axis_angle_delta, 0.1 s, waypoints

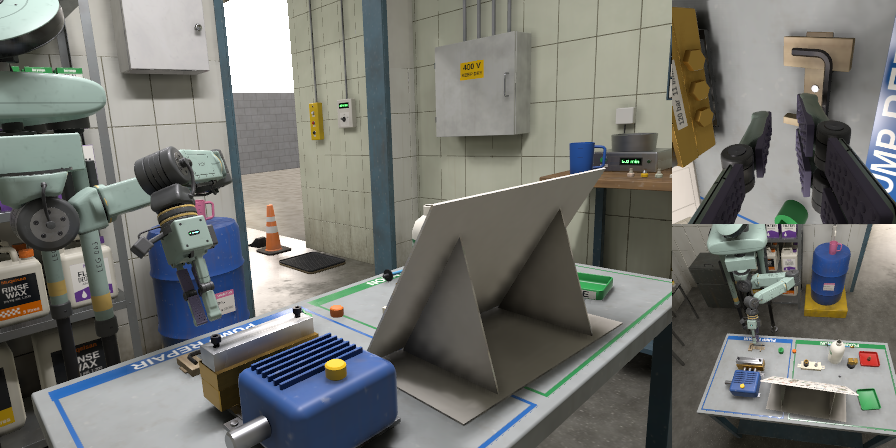R 673 47 83, 43 -8 -90, -88 20 -44, 17. Base. Camera 1293 -399 361, -60 77 -20, 79 60 -6

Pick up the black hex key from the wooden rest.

position: -2.6 0.5 -2.7; rotation: -0.45 -0.88 -0.14 3.6; gripper: 1.5
base: 0.0 0.0 0.0
